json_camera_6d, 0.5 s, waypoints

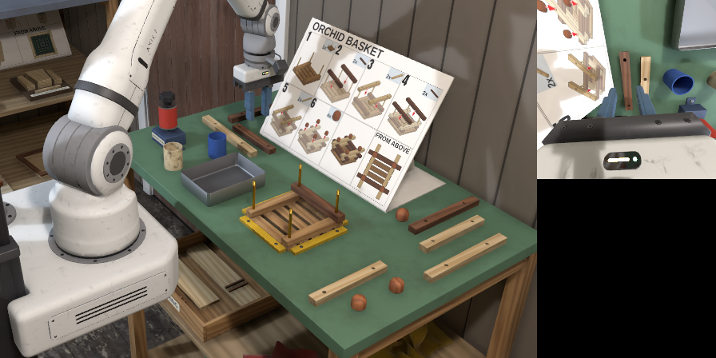R -25 -154 1669, -3 86 52, -79 29 -54, 33. Base. Camera 828, 3 -85 -53
{"arm": {"position": [-0.025, -0.154, 1.669], "rotation": [0.610, 0.425, -0.669, -0.792, 0.295, -0.535], "gripper": 0.033}, "base": [0.000, 0.000, 0.000]}

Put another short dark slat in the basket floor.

{"arm": {"position": [-0.031, -0.138, 1.693], "rotation": [0.611, 0.430, -0.665, -0.791, 0.299, -0.534], "gripper": 0.033}, "base": [0.000, 0.000, 0.000]}
